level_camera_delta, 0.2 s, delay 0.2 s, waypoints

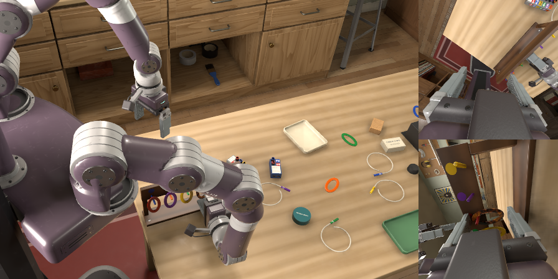R 25 1090 818, -36 10 93, 3 100 -9, 83. L -124 897 910, 0 100 0, 75 0 -66, 94. Base. Camera 1173, 3 72 69, 100 -4 0

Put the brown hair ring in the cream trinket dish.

R500500500500500500483 L500500500500500500500 B500499500
